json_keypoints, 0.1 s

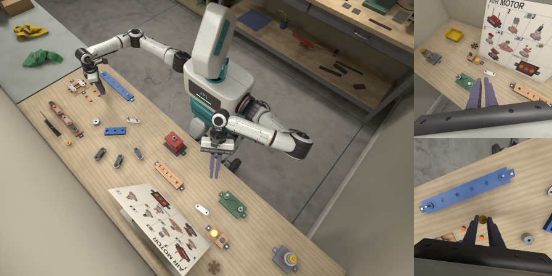R 394 -584 62, 1 1 -100, 53 85 1, 25. L 411 287 223, 47 33 -82, 57 -82 0, 9. Base. Camera 700 456 1151, -38 -29 -88, -65 76 3
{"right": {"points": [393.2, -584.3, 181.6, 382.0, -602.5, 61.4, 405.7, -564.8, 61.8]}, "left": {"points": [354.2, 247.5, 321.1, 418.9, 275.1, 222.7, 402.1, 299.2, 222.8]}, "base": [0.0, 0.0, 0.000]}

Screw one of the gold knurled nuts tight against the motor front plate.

{"right": {"points": [392.2, -554.4, 213.6, 382.8, -571.8, 93.6, 401.4, -537.1, 93.6]}, "left": {"points": [354.2, 247.5, 321.2, 419.0, 274.8, 222.9, 402.1, 299.2, 222.9]}}
